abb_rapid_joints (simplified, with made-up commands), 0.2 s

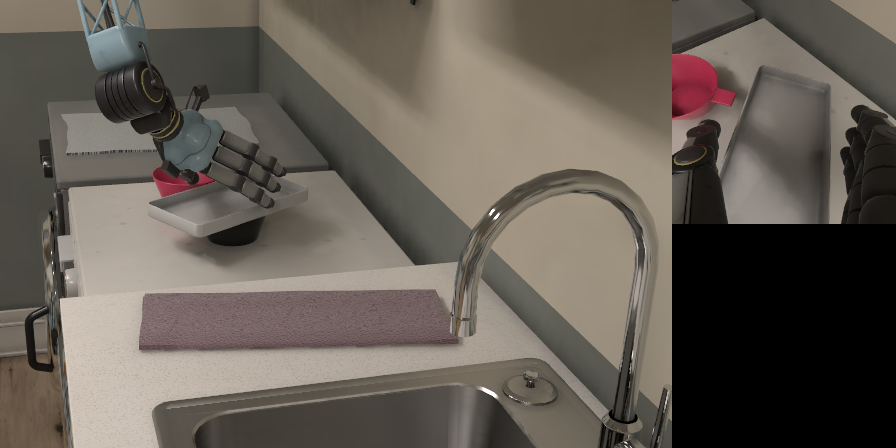R joints -16 59 -30 116 -50 -57 110, 781 17 111, 62 38 -69, 63 -76 14, 152, tips 0 -92 176, 30 90 178, 0 91 178, -30 90 178. Torso joints 692. Camera 468 -1684 730, 27 89 -38, 96 -28 3
MoveAbsJ [-16.1,59.0,-29.9,115.6,-50.3,-56.7,110.4], v10, fine, tool0;
g_MoveTo 152.3;
Set_thumb [0.0,-92.5,176.0];
Set_index [30.3,90.1,178.1];
Set_middle [0.0,90.5,178.1];
Set_ring [-30.3,90.3,178.3];
Set_torso [692.1];

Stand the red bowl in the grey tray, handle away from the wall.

MoveAbsJ [-15.7,55.7,-31.6,116.7,-58.4,-58.5,111.4], v200, fine, tool0;
g_MoveTo 151.7;
Set_thumb [0.0,-92.8,176.2];
Set_index [30.3,90.4,178.4];
Set_middle [0.0,90.7,178.3];
Set_ring [-30.3,89.6,178.4];
Set_torso [690.9];
